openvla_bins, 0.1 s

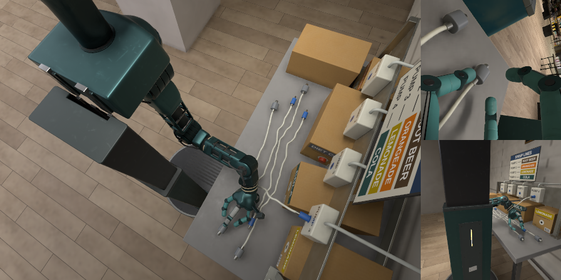R 73 314 903, -51 81 29, -86 -47 -20, 49, tips 0 -33 152, 28 16 152, -28 16 152. Base. Camera 1028, -11 -33 -94

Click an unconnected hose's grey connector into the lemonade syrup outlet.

125 135 133 128 128 128 85 128 128 128 128 128 128 128 128 128 128 128 128
